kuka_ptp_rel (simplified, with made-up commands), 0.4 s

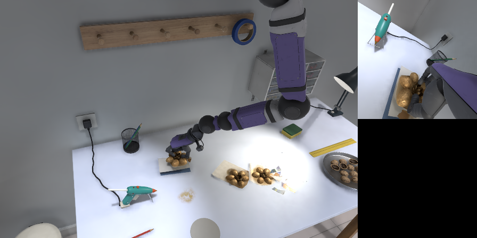R joints 10 -29 92 -10 -27 -8, 241 13 56, 0 0 -100, 100 8 0, 9, tips 17 26 104, 17 68 106, 7 32 70, -8 28 64, -17 31 57. Torso joints 492. Base. Camera 72 773 904, 17 -76 -63, -97 -25 4

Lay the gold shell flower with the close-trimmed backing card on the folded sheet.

PTP_REL {A1 5.46, A2 2.81, A3 -6.88, A4 -4.66, A5 3.07, A6 -5.39}
GRIP(0.0)
